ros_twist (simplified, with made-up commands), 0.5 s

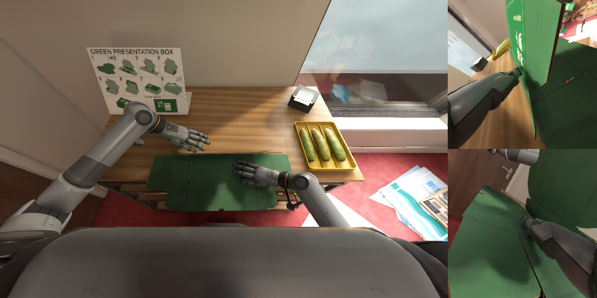R 340 -119 754, 11 37 -92, 44 81 38, 28, tips 58 103 74, 33 143 96, 6 153 101, -22 145 97. L 451 170 853, -3 -1 -100, -7 100 -1, 21, tips 58 -103 74, 32 -129 109, 6 -153 102, -22 -144 97. Base. Head 0 58. Camera 116 1 1390, 53 0 -85, 0 -100 0

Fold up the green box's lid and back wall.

right_twist: {linear: {x: -0.001, y: 0.000, z: 0.000}, angular: {x: 0.00, y: 0.00, z: 0.00}}
right_gripper: {position: 0.025}
right_thumb: {thumb_x: 0.000, thumb_y: 0.000, thumb_z: 0.000}
right_index: {index_x: 0.000, index_y: 0.000, index_z: 0.000}
right_middle: {middle_x: 0.000, middle_y: 0.000, middle_z: 0.000}
right_ring: {ring_x: 0.002, ring_y: -0.002, ring_z: 0.000}
left_twist: {linear: {x: 0.071, y: -0.013, z: 0.007}, angular: {x: -0.33, y: 0.01, z: 0.00}}
left_gripper: {position: 0.028}
left_thumb: {thumb_x: -0.004, thumb_y: 0.000, thumb_z: 0.000}
left_index: {index_x: 0.002, index_y: -0.018, index_z: -0.016}
left_middle: {middle_x: 0.000, middle_y: 0.000, middle_z: 0.000}
left_ring: {ring_x: 0.000, ring_y: 0.000, ring_z: 0.000}
cmd_vel: {linear: {x: 0.000, y: 0.000}, angular: {z: 0.000}}
head: {pan: 0.00, tilt: 0.00}
